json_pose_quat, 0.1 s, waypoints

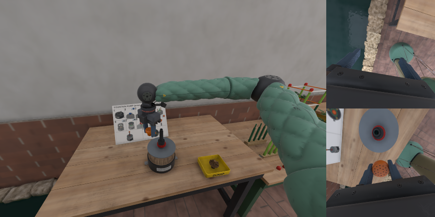R 622 -51 276, 0 1 -100, -80 -60 -1, 40. L 387 578 342, 0 0 -100, 0 -100 0, 110. Base. Camera 148 -15 641, 88 -19 -44, -21 -98 0
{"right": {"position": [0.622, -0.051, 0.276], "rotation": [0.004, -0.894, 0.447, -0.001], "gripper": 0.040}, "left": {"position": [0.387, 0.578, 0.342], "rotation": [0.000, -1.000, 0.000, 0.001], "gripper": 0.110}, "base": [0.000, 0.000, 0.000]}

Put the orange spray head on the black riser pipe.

{"right": {"position": [0.644, -0.083, 0.310], "rotation": [-0.001, -0.894, 0.447, 0.000], "gripper": 0.030}, "left": {"position": [0.386, 0.578, 0.342], "rotation": [0.001, -1.000, 0.000, 0.000]}}
